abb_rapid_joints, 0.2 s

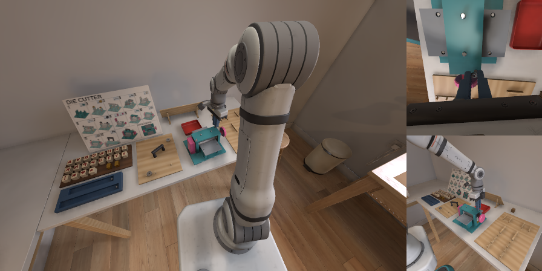R joints 4 16 114 0 51 66, 513 -35 145, 0 0 -100, 94 34 0, 10. Torso joints 428. Base. Camera 0 135 657, 65 -13 -75, -19 -98 0
MoveAbsJ [4.4,15.6,113.7,0.1,50.7,65.7], vmax, fine, tool0;
g_MoveTo 10.5;
Set_torso [428.1];
Set_base [0.0,0.0,0.0];

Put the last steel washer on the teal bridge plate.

MoveAbsJ [4.3,16.2,113.4,0.0,50.4,65.9], vmax, fine, tool0;
g_MoveTo 7.8;
Set_base [0.1,0.0,0.0];
